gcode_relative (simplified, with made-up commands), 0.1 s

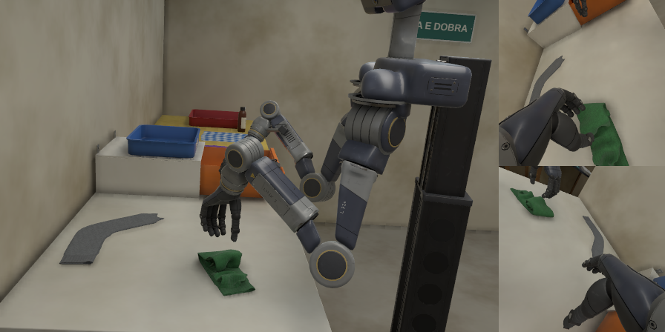R 453 -216 932, 0 0 -100, 64 77 0, 96, tips 15 -12 123, 21 105 124, 4 106 126, -13 107 122, -28 104 102. L 398 173 902, -12 12 -98, -70 69 17, 47, tips 15 -16 125, 21 -77 125, 4 -77 126, -12 -78 122, -28 -80 109. Base. Camera 147 1213 1374, 19 -95 -27, -97 -21 7

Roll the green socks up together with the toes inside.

T2 G91 G1 X2.9 Y-3.2 Z-3.5 A0.8 B0.8 C-2.0 S48.4
T2 M100 (index) 0.1 -2.2 0.0
T2 M100 (middle) 0.0 -2.0 0.0
T2 M100 (ring) 0.3 -2.5 -0.2
T2 M100 (little) -0.1 -1.9 0.0
